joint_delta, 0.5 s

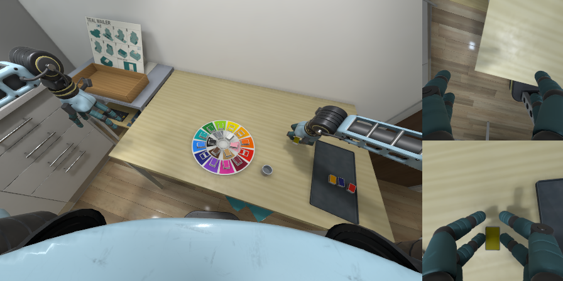R joints 80 75 -102 114 -127 65 -11, 483 -365 91, 37 -20 -91, -47 -88 0, 17, tips 19 -17 131, 19 17 131, -19 18 131, -19 -18 131. L joints 107 81 -108 98 -88 88 -73, 439 443 195, 0 0 -100, 0 -100 0, 112, tips 19 66 131, 19 -66 131, -19 -66 131, -19 66 131. Torso joints 679. Base. Camera 121 4 611, 52 3 -85, 5 -100 0

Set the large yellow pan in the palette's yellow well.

R496260520416500581609501t500500500i500500500m500496499r500503499 L499501500501500499500500 T501 B500500500
